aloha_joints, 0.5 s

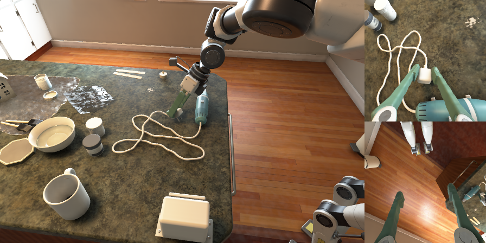R joints 169 4 -88 102 -81 53 -167, 355 7 410, 0 0 -100, 0 100 0, 124. L joints -48 142 46 83 -64 -12 -22, 672 523 37, 25 41 -88, 44 -86 -28, 34. Torso joints 473. Camera 185 864 556, 57 -44 -70, -61 -79 0
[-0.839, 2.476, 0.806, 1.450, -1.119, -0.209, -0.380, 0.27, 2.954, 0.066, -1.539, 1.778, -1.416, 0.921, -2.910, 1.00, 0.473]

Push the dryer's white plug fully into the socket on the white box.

[-0.659, 2.353, 0.804, 1.602, -1.227, -0.123, -0.553, 0.00, 2.961, 0.065, -1.542, 1.770, -1.420, 0.926, -2.918, 1.00, 0.471]
